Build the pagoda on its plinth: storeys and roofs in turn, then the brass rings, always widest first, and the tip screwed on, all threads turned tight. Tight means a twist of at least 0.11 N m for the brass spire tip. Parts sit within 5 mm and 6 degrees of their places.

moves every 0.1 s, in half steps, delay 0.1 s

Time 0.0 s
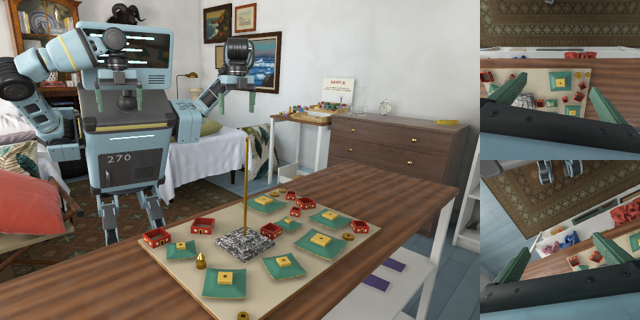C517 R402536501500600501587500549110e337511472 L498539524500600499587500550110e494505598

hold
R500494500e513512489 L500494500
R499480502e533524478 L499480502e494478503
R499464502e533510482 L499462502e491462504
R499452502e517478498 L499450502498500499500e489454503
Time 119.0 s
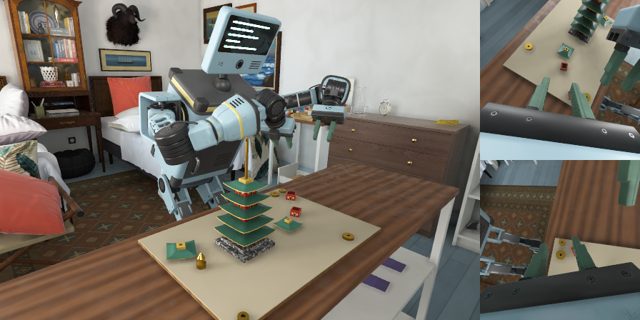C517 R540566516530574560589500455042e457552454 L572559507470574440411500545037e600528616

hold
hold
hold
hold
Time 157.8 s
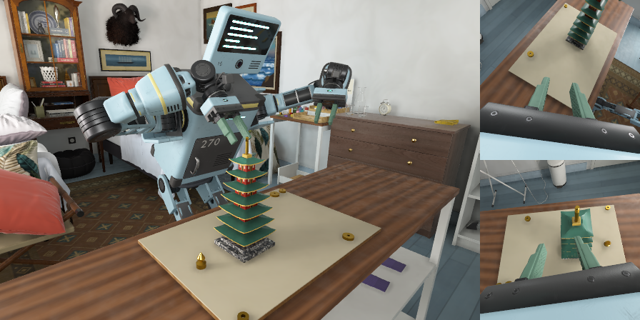C517 R506550454556574464446500416050e407538451 L572544507470574440411500545037e599523614

R539558582500452500500e510520497
R539558582500452500500
R540558583500452500500
R540560583501452502500
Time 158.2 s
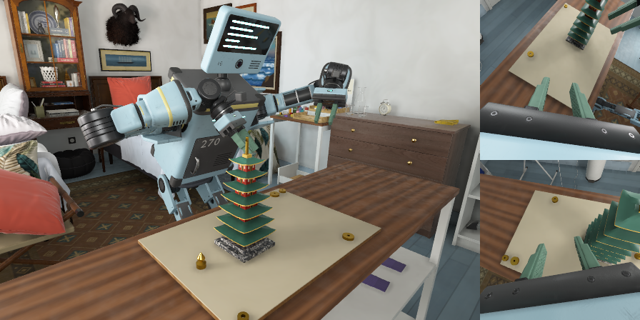C517 R514563472565574485478499402050e410543449 L572544507470574440411500545037e599523614

R539560582501452502500
R539558582500454500500e542526494
R539558582502454499500
R536558582502452499500
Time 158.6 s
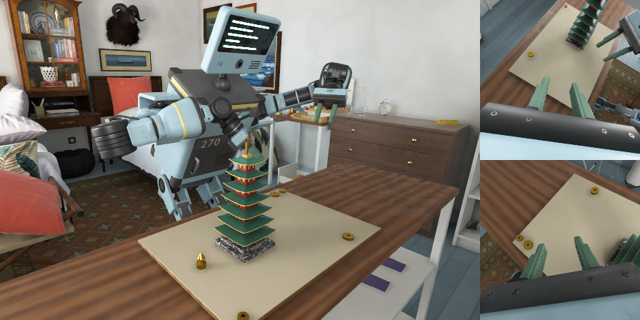C517 R523576490566574509513500401050e420550448 L572544507470574440411500545037e599523614

R536558582500452500500
R538558583500454500500
R538558583500454500500
R538560580500454500500e569534511
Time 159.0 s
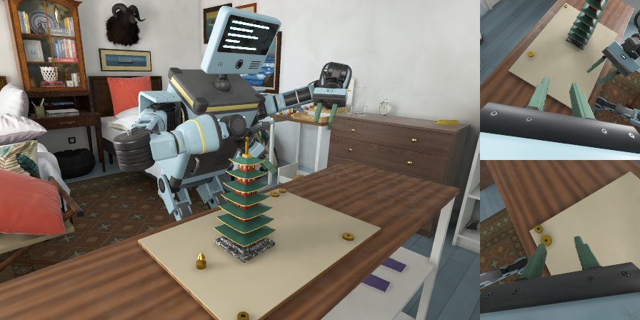C517 R531588508559574531547500412050e434558449 L572544507470574440411500545037e599523614

R534562573500456500500e567532515
R528564562500464500500
R516562541500476500500
R507552521500488500500
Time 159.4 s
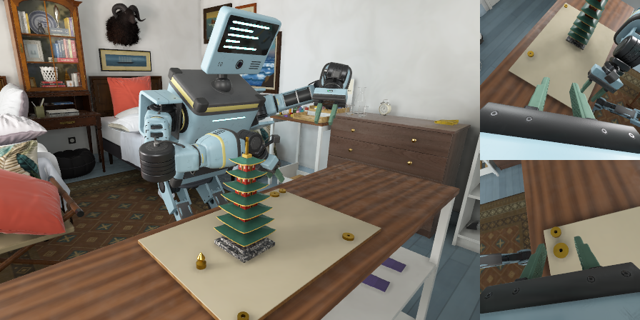C517 R537602521549575546569500427050e446566452 L572544507470574440411500545037e599523614

R502530506
hold
hold
hold
hold
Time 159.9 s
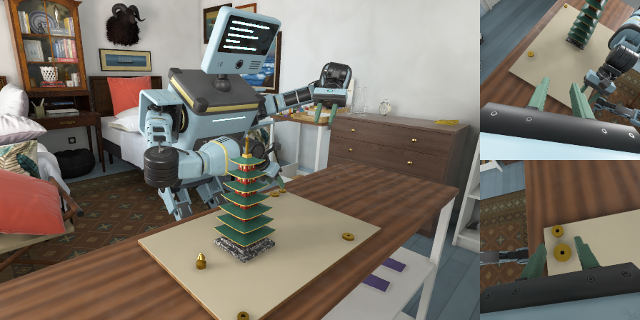C517 R537606522548574547570500428050e446568453 L572544507470574440411500545037e599523614

hold
R498520501
R498538501
R497544500
R500538500
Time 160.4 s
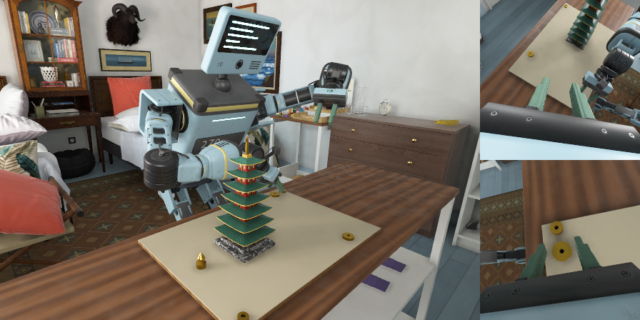C517 R537613522548574547570500428050e446572454 L572544507470574440411500545037e599523614

R500524500
hold
hold
R500502500500500500493
hold
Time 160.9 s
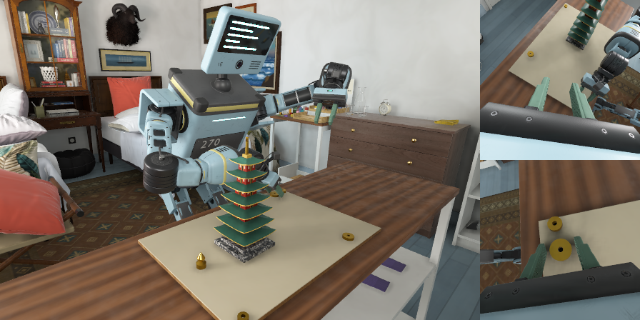C517 R537615522548574547570500428050e445573454 L572544507470574440411500545037e599523614

hold
R502502499498500501493
hold
R502502499500500500493
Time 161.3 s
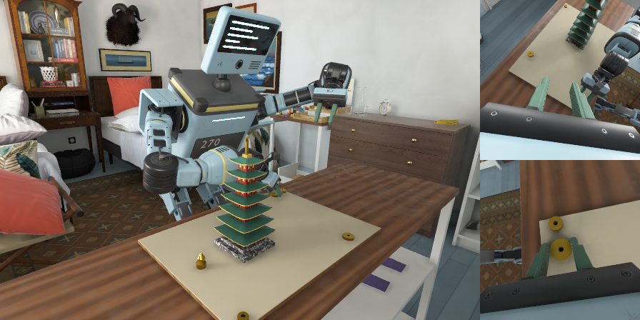C517 R537615522548575547570500429036e445573454 L572544507470574440411500545037e599523614

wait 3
R499502498500500500493
hold
hold
R500502500
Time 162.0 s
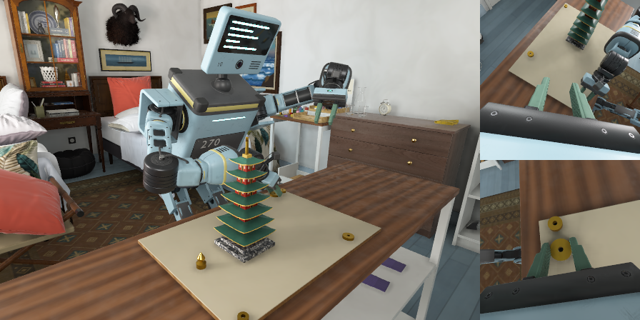C517 R537615522548574547570500429035e445573454 L572544507470574440411500545037e599523614

R500498500
R502478499e503480495
R500450497500502500500
R496422485499508498500
R491408471500516500500
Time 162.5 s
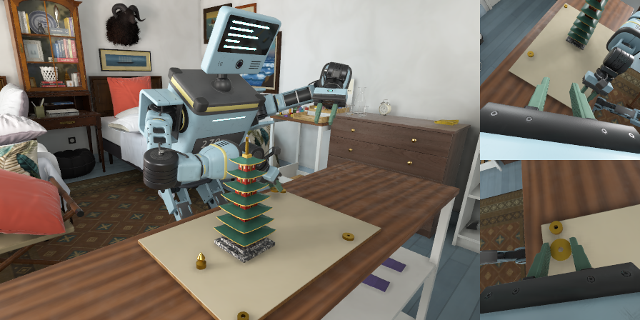C517 R536605521549574545568500427035e445568453 L572544507470574440411500545037e599523614

R486410452500524500500
R482418437500532500500
R479422431500536500500e448450484
R478424430500536500500e447448487
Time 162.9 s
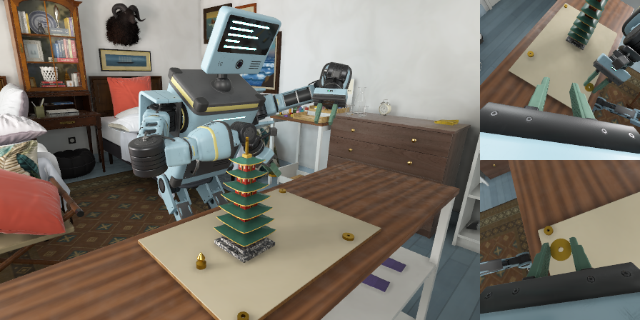C517 R532587508558574534550500414035e436557449 L572544507470574440411500545037e599523614

R477424428500536500500e448452491
R478426430500536500500e454458494
R480424428500536500500e459458498
R478426430500536500500e460460499
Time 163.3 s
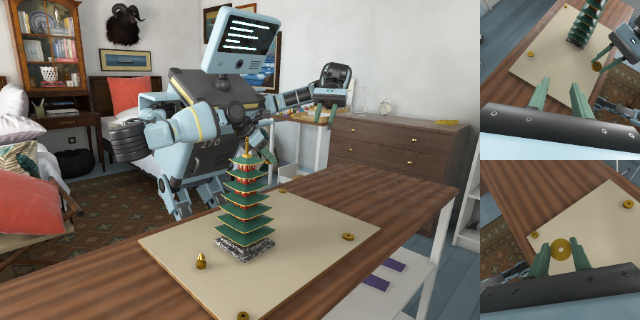C517 R528571493565574517525500403035e426547448 L572544507470574440411500545037e599523614

R477426428500536500500e466458502
R477426428500538500500
R478424427500538500500
R478426427499538498500
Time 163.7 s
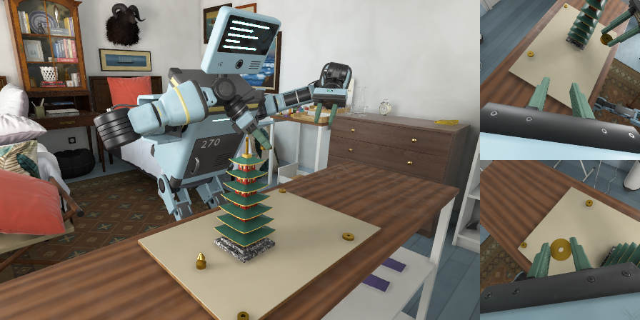C517 R523554477567574499498500400035e419539448 L572544507470574440411500545037e599523614

R476428424500538500500
R475432422500540500500
R472440419498542501500
R471446415498544501500e492470506
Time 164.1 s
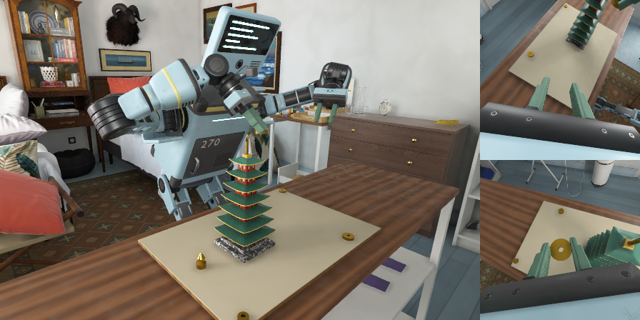C517 R517540460563574479468500405035e416532450 L572544507470574440411500545037e599523614

R472456409500548500500e492472506
R469468406499548498500e497480505
R469484409497546500500e494492502
R472502419498542501500e496496501
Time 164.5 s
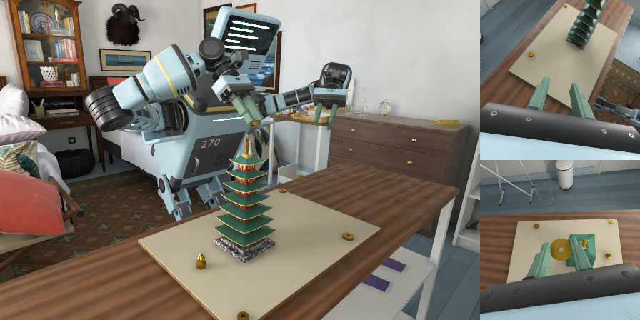C517 R511533441552574458437500422035e415528451 L572544507470574440411500545037e599523614

R482520447500528500500
R491532476500514500500
R498524494
hold
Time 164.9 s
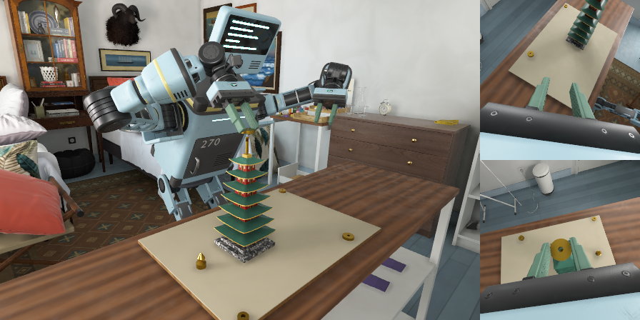C517 R508537433546574451427500432035e414530450 L572544507470574440411500545037e599523614

hold
hold
R500500500
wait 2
R500508500
R500514500
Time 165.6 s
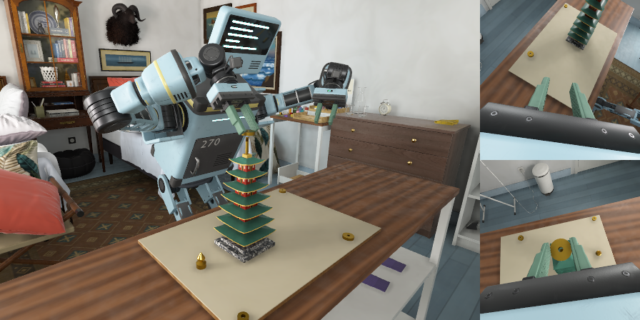C517 R508538433546574451427500431035e414530450 L572544507470574440411500545037e599523614

R500518500
R500518500
R500516500
R499514498
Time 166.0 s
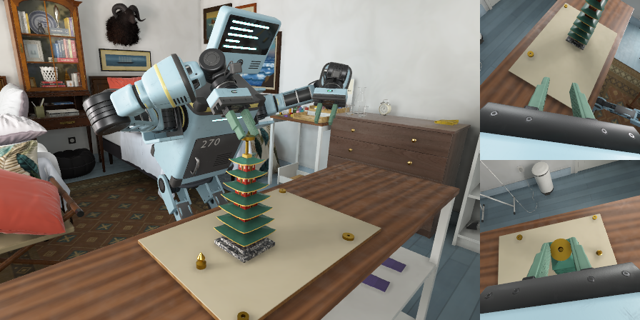C517 R508542433546575452427500431035e413532450 L572544507470574440411500545037e599523614

hold
R500502500
hold
hold
R500518500
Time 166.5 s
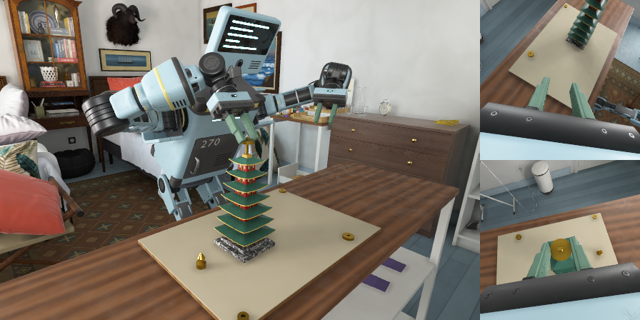C517 R508543433546574451427500431035e413532450 L572544507470574440411500545037e599523614

R500532500
R500534500
R500526500
hold
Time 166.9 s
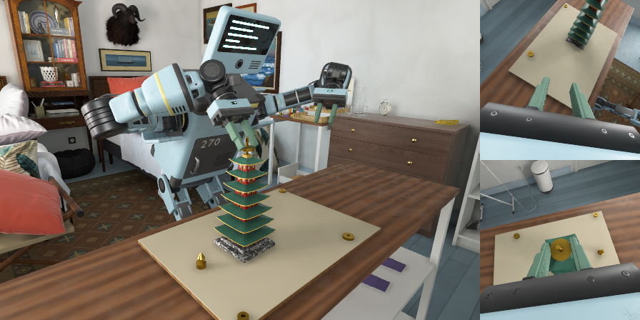C517 R508549433546574451427500431035e411535450 L572544507470574440411500545037e599523614

R500504500
R500500500
hold
R500500500500500500513
hold
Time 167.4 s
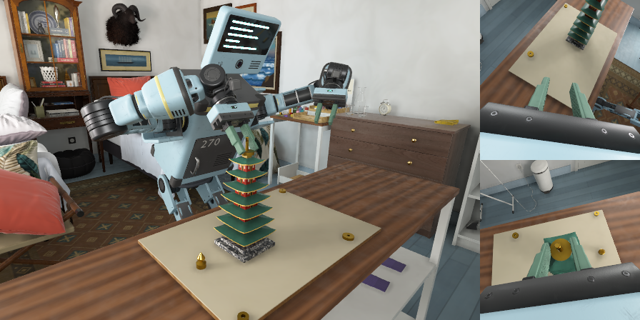C517 R508550433546575452427500431043e411536450 L572544507470574440411500545037e599523614

hold
hold
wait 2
R487486513
R473470527
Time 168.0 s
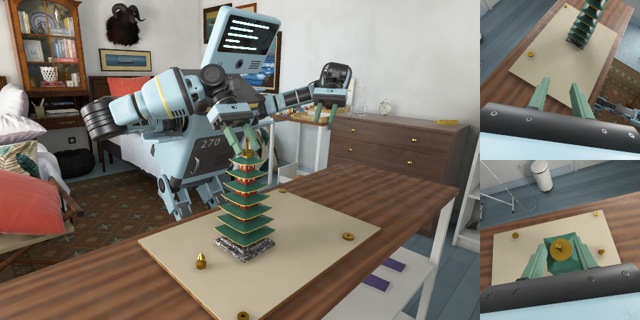C517 R508550433546575452427500431048e410535450 L572544507470574440411500545037e599523614

R467456538
R473456546500500500497
R506466555500502500500e523468502
R547482560500506500500
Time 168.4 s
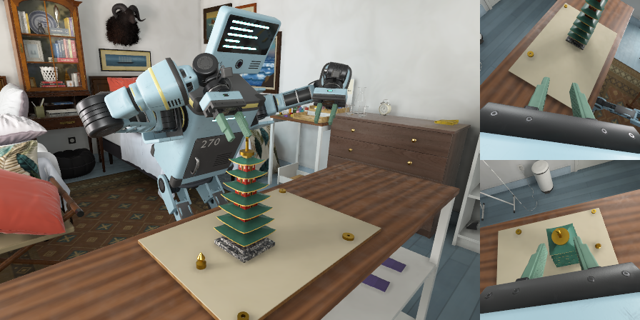C517 R503541444546574451427500432045e410531451 L572544507470574440411500545037e599523614

R576502554500508500500
R587520542500508500500
R588536531500506500500
R588546521500506500500
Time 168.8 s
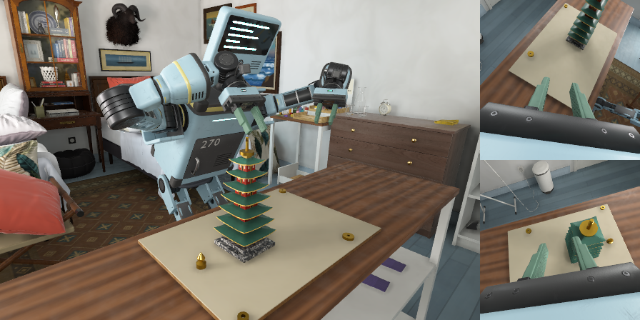C517 R518543453543574449423500436045e431527450 L572544507470574440411500545037e599523614

R584554508500508500500e582510508
R582560499500506500500e573514510
R579564495499506498500
R576568489499506498500
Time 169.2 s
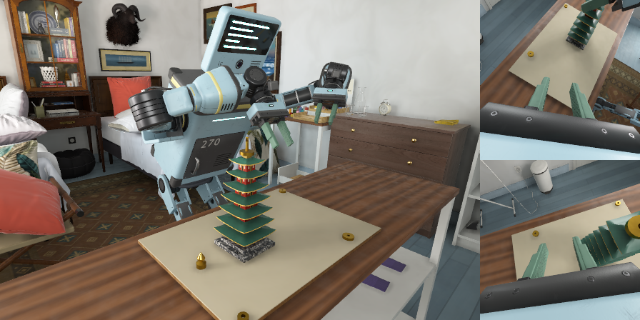C517 R537555454540575447420500440045e448531452 L572544507470574440411500545037e599522614

R574570486500506500500
R573570484500506500500
R573572484499506498500
R573572484499504498500
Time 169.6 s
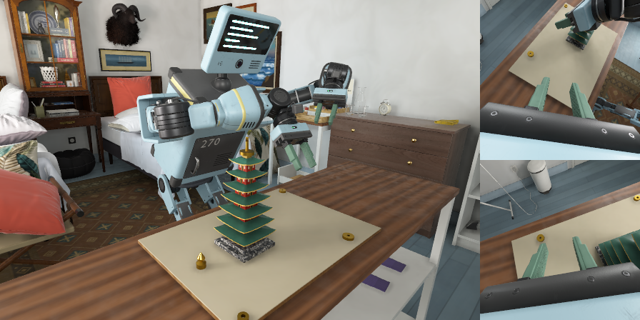C517 R553570451537575445417499444045e462538457 L572544507470574440411500545037e599523614

R571570483500504500500
R571570483500506500500
R573570484499506498500
R571572485499504498500
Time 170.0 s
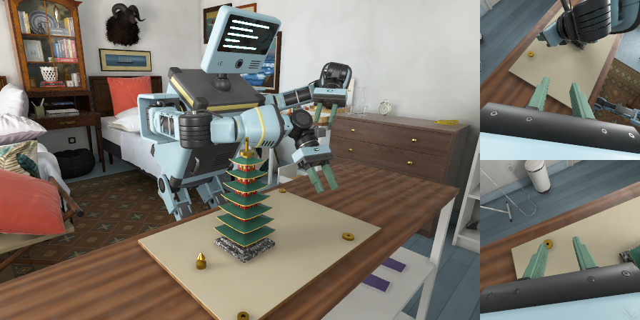C517 R569585448534575443415499448045e476547465 L572544507470574440411500545037e599523614

R563572485500504500500
R553572485500504500500
R534566490
R515554496
